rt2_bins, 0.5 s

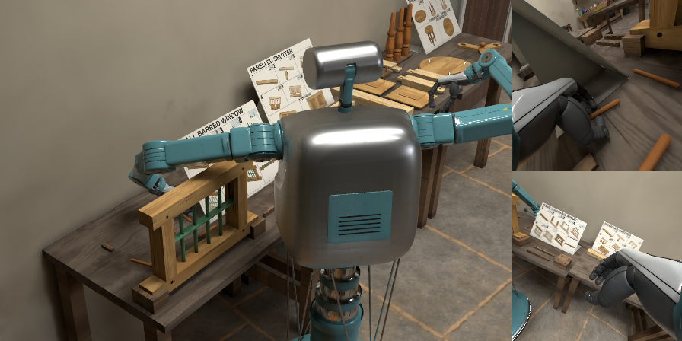R 359 -403 353, -14 33 -93, 77 63 10, 23, tips 15 28 125, 24 66 125, 6 66 125. L 342 467 -3, -25 -15 -96, -51 86 0, 8, tips 18 -30 106, 18 -64 106, 6 -43 75. Base. Camera -1639 504 1387, 84 -12 -52, -14 -99 0

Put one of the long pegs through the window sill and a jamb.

0 128 128 128 128 128 128 192 128 128 128 128 128 128 128 128 128 128 128 127 128 128 128 251 128 124 128 128 133 128 128 128 128 128 128 128
